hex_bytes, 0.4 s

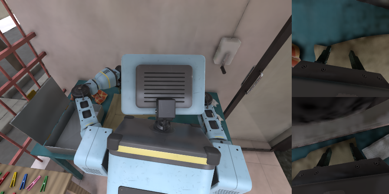R 195 819 850, 3 97 25, 99 1 -14, 58. L -157 820 795, 0 100 0, 99 0 -14, 58. Base. Camera 1569, 1 74 68, 100 -2 0

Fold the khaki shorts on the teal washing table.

8027FA8217FF8107FE7917F980B81F800800800791800800800
